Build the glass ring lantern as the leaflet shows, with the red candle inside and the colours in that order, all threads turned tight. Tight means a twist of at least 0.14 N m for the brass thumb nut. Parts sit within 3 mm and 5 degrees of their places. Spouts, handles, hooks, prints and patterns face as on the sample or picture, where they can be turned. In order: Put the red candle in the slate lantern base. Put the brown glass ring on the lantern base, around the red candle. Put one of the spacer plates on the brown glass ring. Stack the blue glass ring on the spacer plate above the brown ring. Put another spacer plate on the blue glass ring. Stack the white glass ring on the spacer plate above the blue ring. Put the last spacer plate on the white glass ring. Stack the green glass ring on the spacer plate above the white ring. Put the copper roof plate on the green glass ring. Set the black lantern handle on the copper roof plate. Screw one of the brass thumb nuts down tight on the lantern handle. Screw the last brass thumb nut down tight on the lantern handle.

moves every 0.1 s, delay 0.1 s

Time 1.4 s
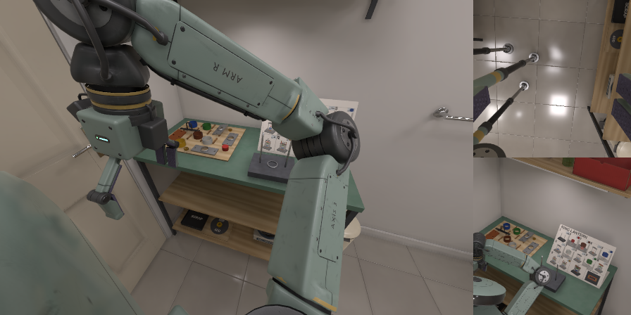C538 R460554299485599498522505597120e544541318 E534537

hold
R497498499497499504500
R493495499493497510500
R490490499488495517500
R488486499485494522500
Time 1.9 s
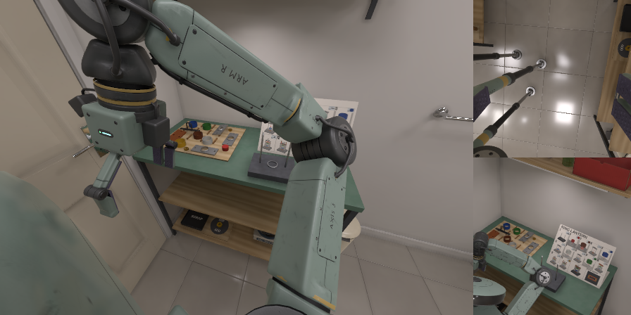C538 R458553299476597491518514597120e544544319 E534537

R489477500482493527500
R491468502480492533500
R497459506478492538500e501566513
R504455509478493538500e496565510
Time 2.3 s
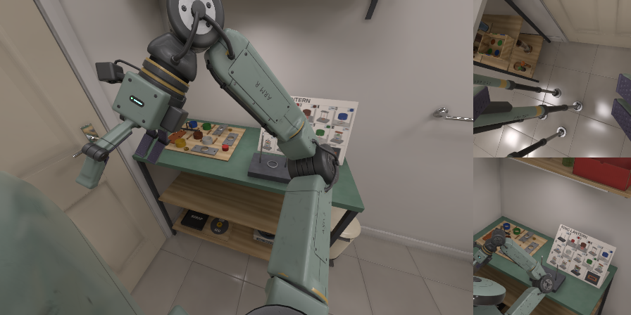C538 R454541299442572463495543590120e547563324 E534537

R511454514480494537500
R518456517482495536500
R528455521482495537500
R536456526482496537500
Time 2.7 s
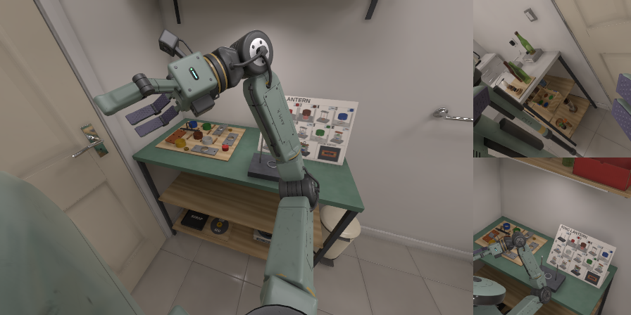C538 R459522306421520442461555574120e545589327 E534537

R546459531482497539500
R554464534483497539500
R559471535483497539500e473550491
R559480532485497536500e470544490
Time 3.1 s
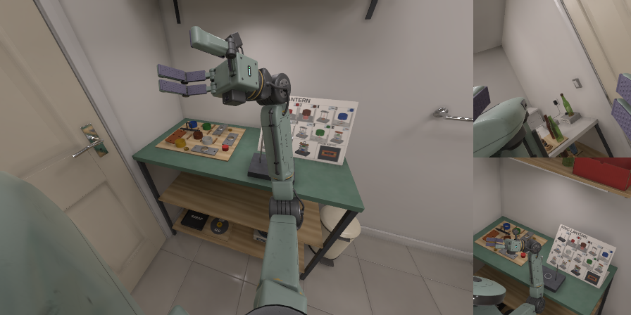C538 R480506319429462441430541558120e539610324 E534537

R561487529487496535500
R565492525489495536500
R567498517491492538500
R568502507495489540500
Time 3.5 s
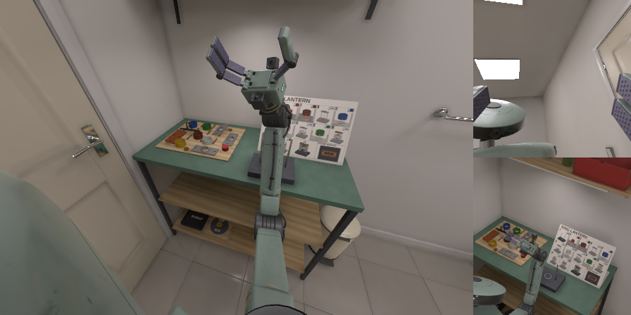C538 R507501331463422449413510549120e527627320 E534537

R562504491502486539500
R556505476509484539500
R549508466515482537500
R543513462518481536500
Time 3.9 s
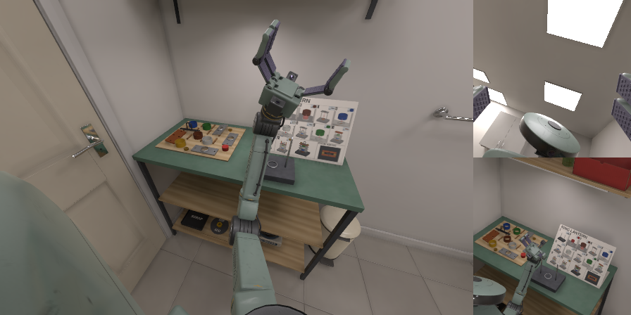C538 R529502328512417446412466533120e506631319 E534537

R539520464520480536500e434467503
R535526468521480535500e434461500
R531533476520480535500
R527540483519480536500
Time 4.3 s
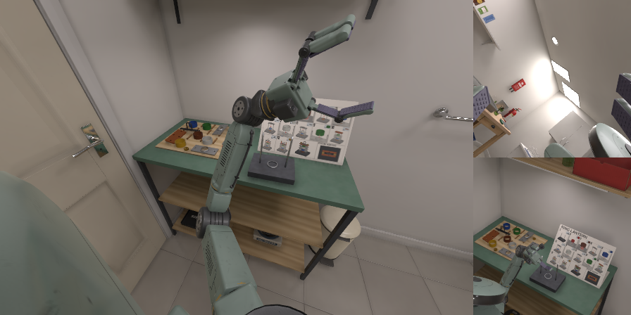C538 R546510315562451439437423497120e481620319 E534537

R519546493518479537500
R513553501519476540500
R504553508517477539500
R495548512513479535500
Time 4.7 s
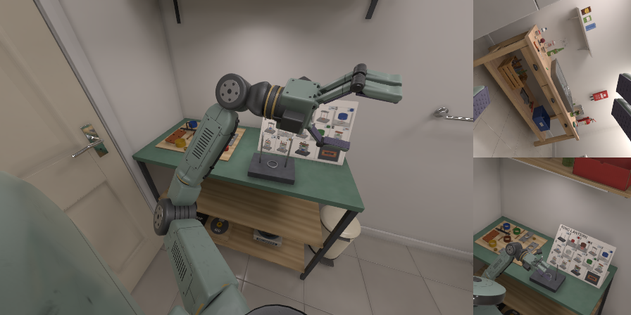C538 R556532312591515462498408460120e457600313 E534537

R485547518512477534500
R473549523512474536500
R463547525511473538500
R455540523509474536500
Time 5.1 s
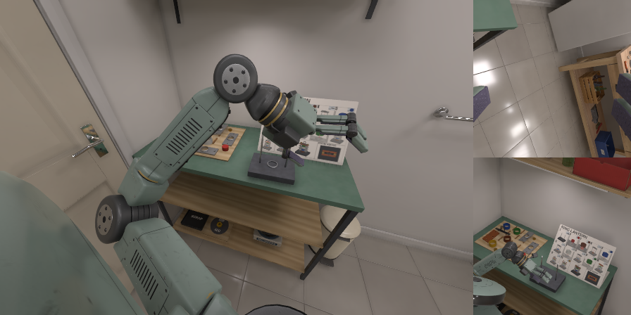C538 R548552320577563499557430457120e441579300 E534537

R447533521508474535500
R439528518508472535500
R441520513507475532500
R453511506505481525500
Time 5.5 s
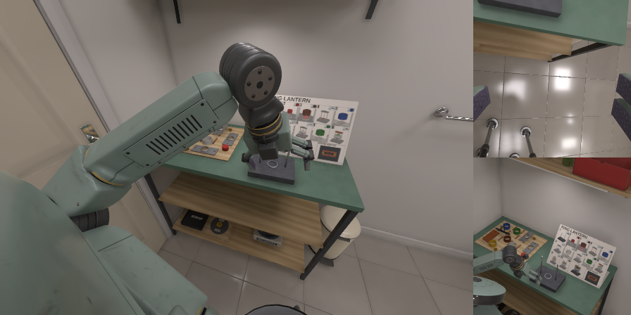C538 R524566328531590530595474483120e433557282 E534537

R464506503504485519500
R474502501503489513500
R484501500501494508500
R493500500
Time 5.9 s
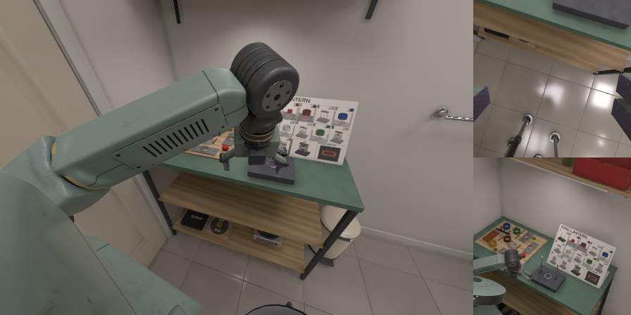C538 R510569329501593537600498502120e433545271 E534537

hold
hold
hold
hold
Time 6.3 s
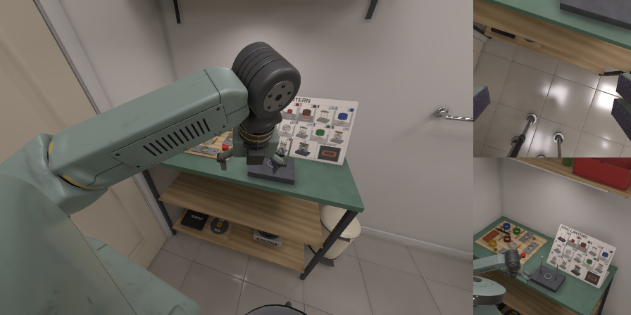C538 R509569329499593537600500503120e434544270 E534537

Re500503503
Re499509510
Re499513514
hold
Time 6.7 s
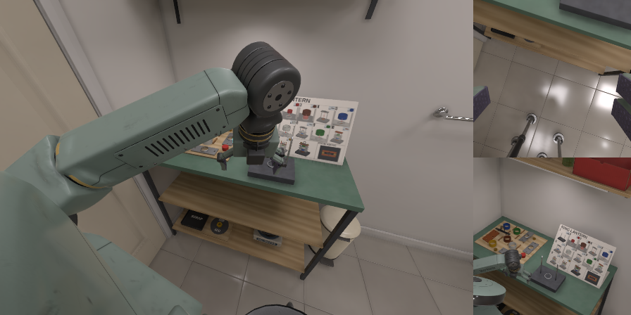C538 R509569329499593537600500502120e433546272 E534537

hold
hold
B502501502
B507502509
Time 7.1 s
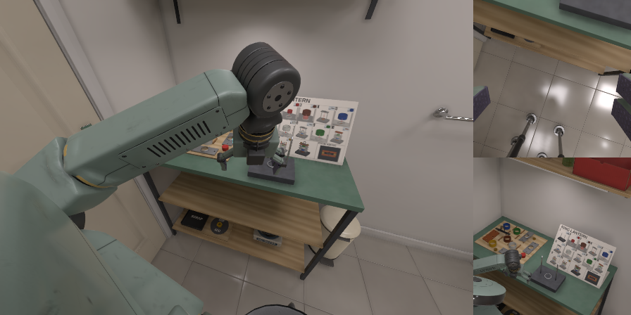C538 R509569329499593537600500502120e433548274 E534537

B516505521
B526509533
B535513544
B543516554
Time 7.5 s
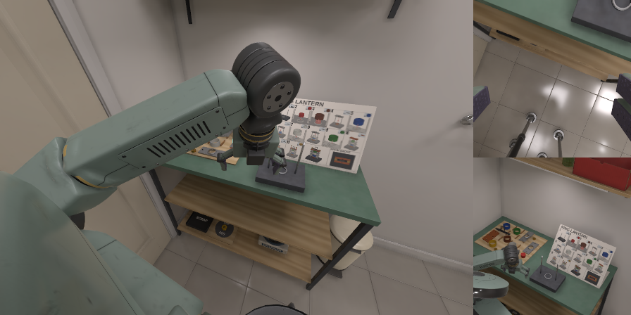C537 R509569329499593537600500502120e433548275 E534537

B548518561
B553520568
B556522572
B559524576
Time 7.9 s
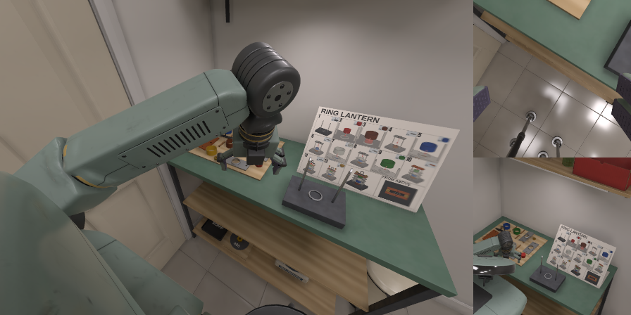C538 R509569329499593537600500502120e433548274 E534537

B560524579
B559524577
B556522572
B553521568
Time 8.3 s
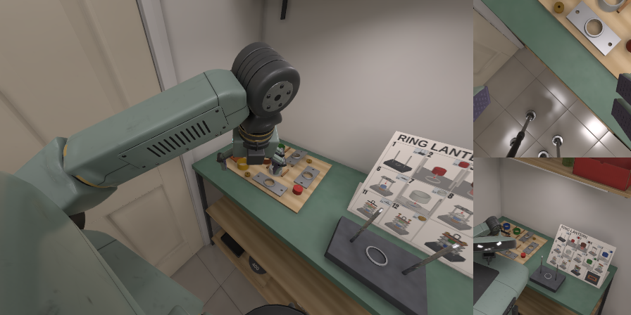C538 R509569329499593537600500502120e434548272 E534537

B548519563
B543516556
B535513545
B527510535
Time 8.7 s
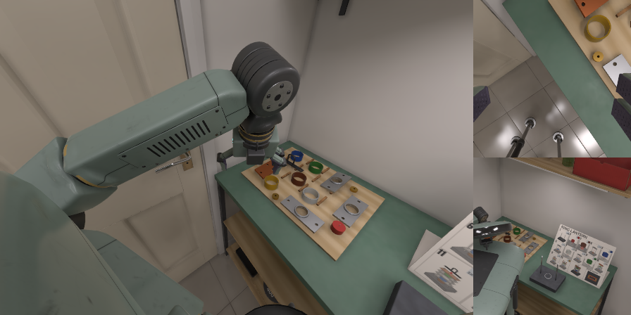C538 R509569329499593537600500502120e434548273 E534537

B518506524
B509502512
hold
hold
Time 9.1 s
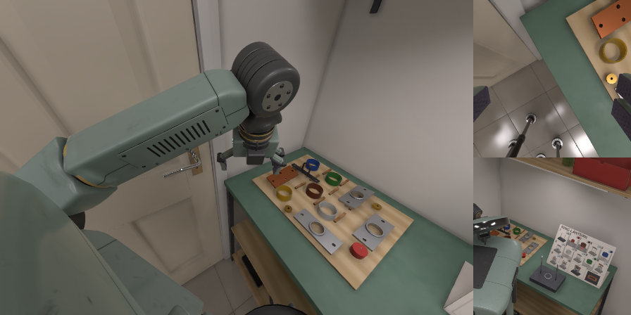C538 R509569329499593537600500502120e433548274 E534537

hold
hold
hold
E489503
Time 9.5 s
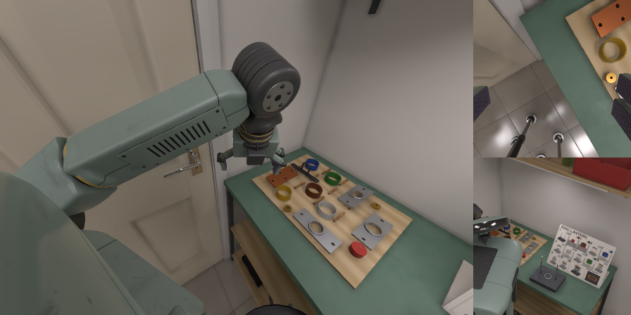C538 R509569329499593537600500502120e433548274 E534537

E466508
E432516
E399524
E372530
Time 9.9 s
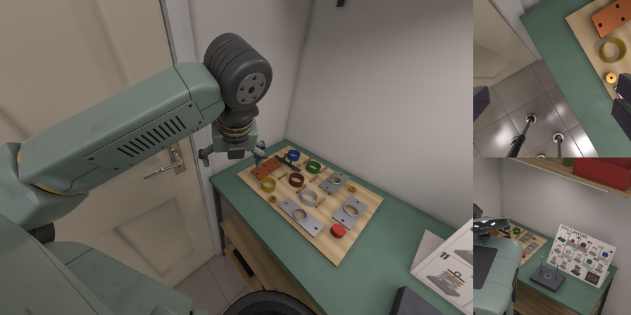C540 R493568329493593537598500519120e427547263 E525540

E358534
E357534
E369531
E393525
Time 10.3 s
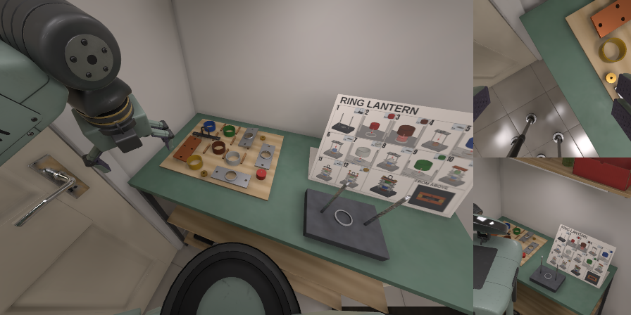C548 R439565309474593527572500570120e421544218 E491548

E428517
hold
hold
hold
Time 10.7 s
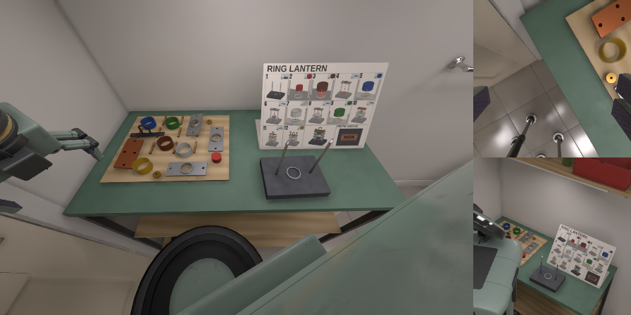C552 R418564288467593518547500588120e428543194 E474552

hold
hold
hold
R502500501500501500460
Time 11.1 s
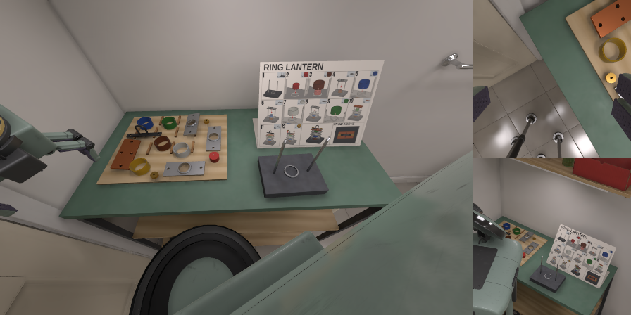C552 R417564287467593517546500589120e429543194 E473552

R509503507500504500460
R518507516500509500460
R527511524500514499460
R534513529499519499500
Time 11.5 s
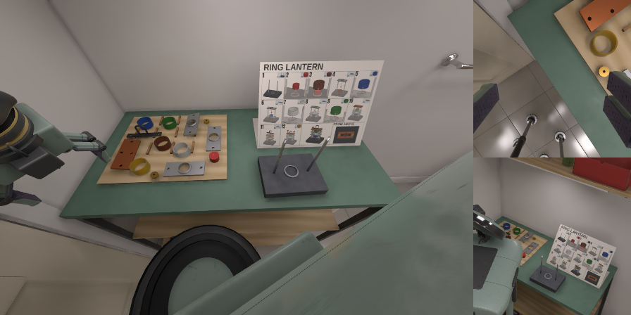C552 R421565290468593519552500585107e427543196 E473552

R538514532499521499500
R539514533500522499500
R539515533500522499500
R538514532500521499500
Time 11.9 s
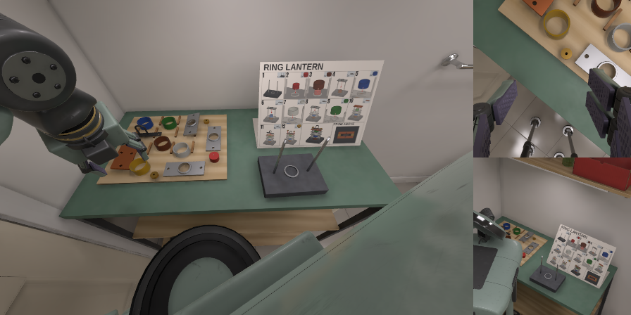C552 R438571305477593527577500564075e420542207 E473552

R539515533499522499500
R539514532499522499500
R539515533500522499500
R538515532500521499500
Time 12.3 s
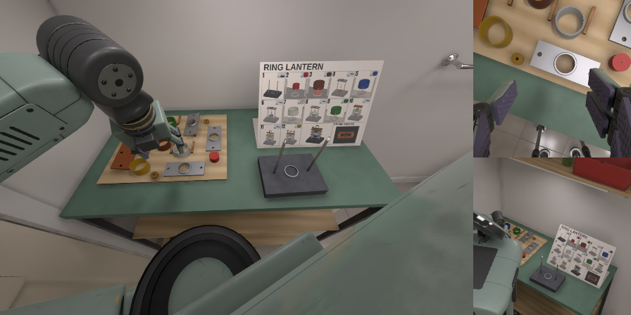C552 R453577317486594531592501540075e414540224 E473552

R538516532500521499500
R537516531500521499500e494504548
R532516527500518500500e496506543
R524515520500513500500
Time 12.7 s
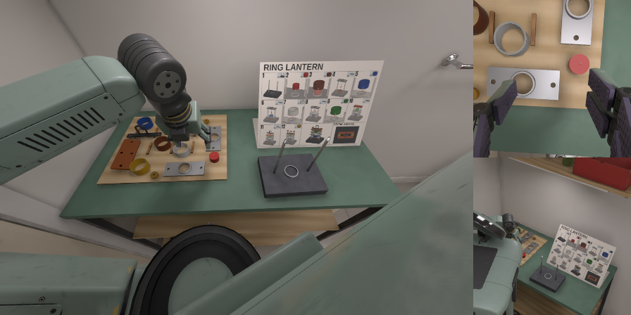C552 R469584330497594533599500510075e411540244 E473552

R514512512501507500500
R506509506501503499500
hold
hold
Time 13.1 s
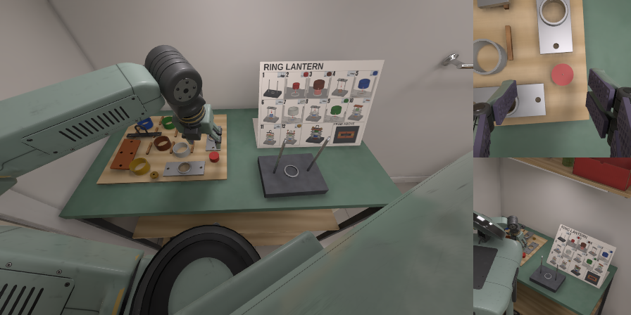C552 R476589337501594533600500497075e410541254 E473552

hold
R503510502500500500480
R507522505
R509533507
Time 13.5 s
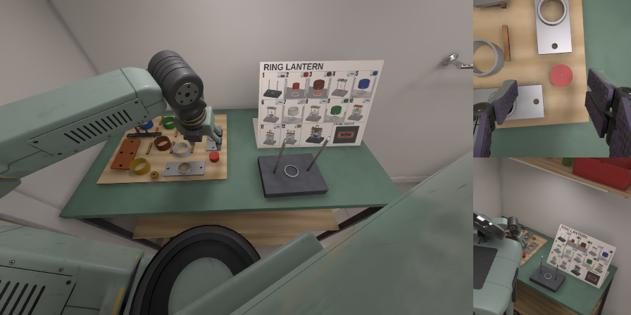C552 R477592337501594533600500497070e410542255 E473552

R510538506
R507534504
R504527502
R501517500
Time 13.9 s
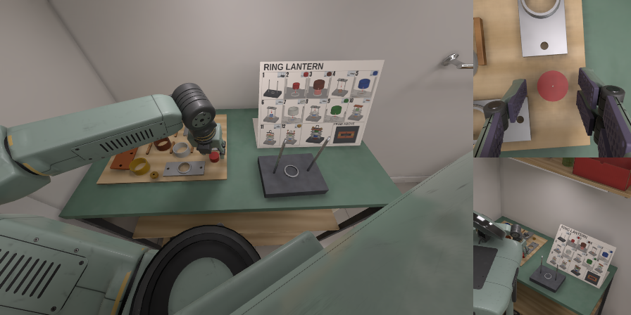C552 R480607339501594533600500497055e410544261 E473552

R500510500
R500504500
R500502500
hold
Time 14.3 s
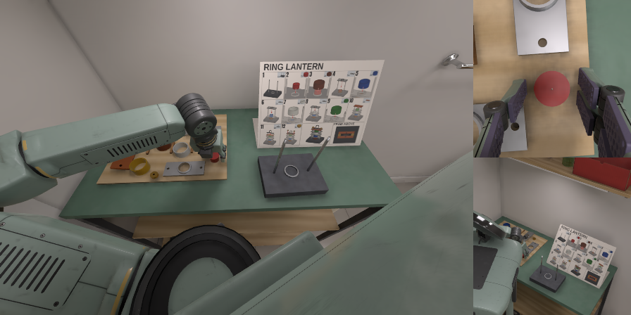C552 R480611339501594533600500497055e410546262 E473552

hold
R500499500500500501476
hold
R500500500500500500500
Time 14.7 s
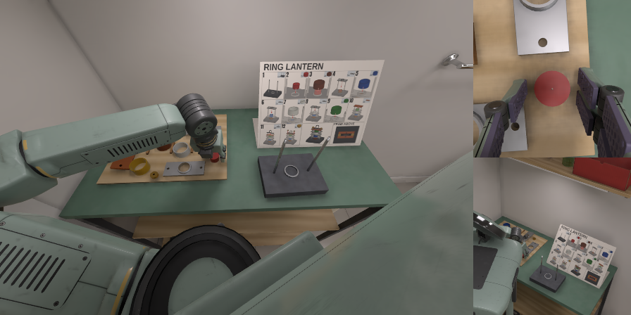C552 R480611339501594533600500497054e410546262 E473552

hold
hold
hold
hold
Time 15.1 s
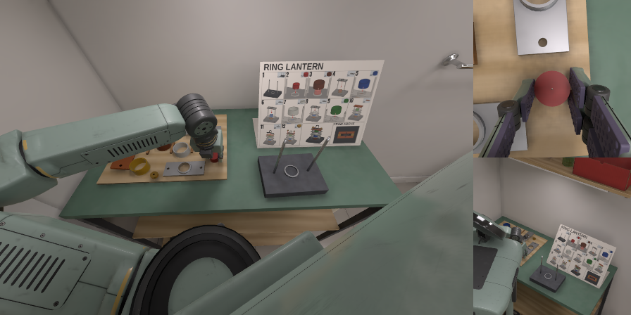C552 R480611339501594533600500497036e410546262 E473552

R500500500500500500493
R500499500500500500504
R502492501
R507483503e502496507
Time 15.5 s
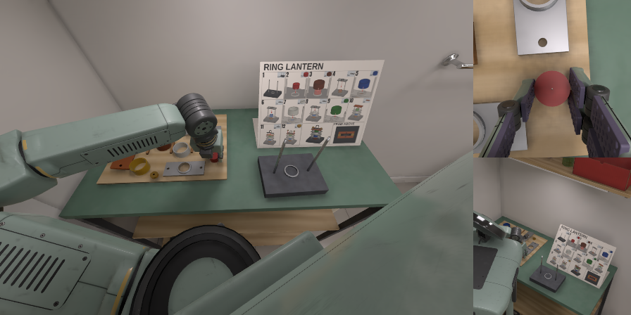C552 R480610339501594533600500497036e410546262 E473552

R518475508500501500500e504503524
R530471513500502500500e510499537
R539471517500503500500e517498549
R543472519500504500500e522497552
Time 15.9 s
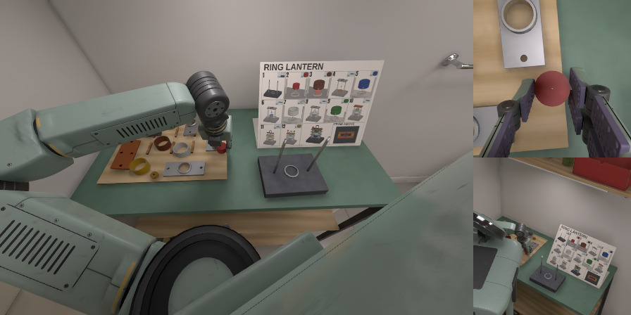C552 R490599343501594533600500495037e412545271 E473552

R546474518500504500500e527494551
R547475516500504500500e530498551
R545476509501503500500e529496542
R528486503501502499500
